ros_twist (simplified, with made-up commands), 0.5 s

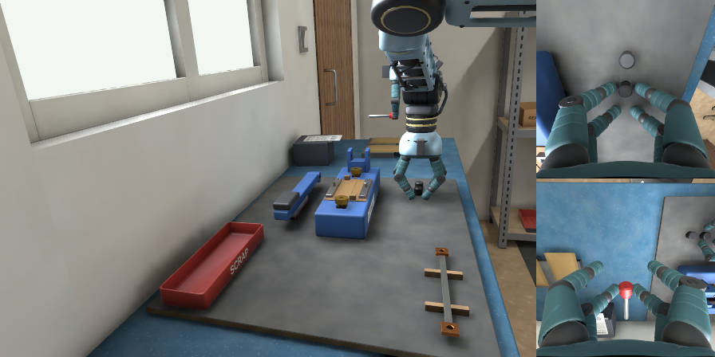R 483 -162 164, 0 0 -100, -24 97 0, 57, tips 19 -37 131, 19 37 131, -19 16 131, -19 -16 131. L 391 45 27, 1 2 -100, -97 -23 -2, 23, tips 19 20 130, 19 -20 131, -19 -14 131, -19 14 130. Base. Camera 195 865 336, 56 -77 -30, -82 -56 -10

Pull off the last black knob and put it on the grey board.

right_twist: {linear: {x: 0.000, y: 0.000, z: 0.000}, angular: {x: 0.00, y: 0.00, z: 0.00}}
right_gripper: {position: 0.058}
right_thumb: {thumb_x: 0.000, thumb_y: 0.000, thumb_z: 0.000}
right_index: {index_x: 0.000, index_y: 0.000, index_z: 0.000}
right_middle: {middle_x: 0.000, middle_y: 0.000, middle_z: 0.000}
right_ring: {ring_x: 0.000, ring_y: 0.000, ring_z: 0.000}
left_twist: {linear: {x: 0.006, y: 0.005, z: 0.045}, angular: {x: 0.00, y: 0.00, z: 0.00}}
left_gripper: {position: 0.024}
left_thumb: {thumb_x: 0.000, thumb_y: -0.009, thumb_z: -0.001}
left_index: {index_x: 0.000, index_y: 0.018, index_z: -0.004}
left_middle: {middle_x: 0.000, middle_y: 0.015, middle_z: -0.004}
left_ring: {ring_x: 0.000, ring_y: -0.016, ring_z: -0.004}
cmd_vel: {linear: {x: 0.000, y: 0.000}, angular: {z: 0.000}}
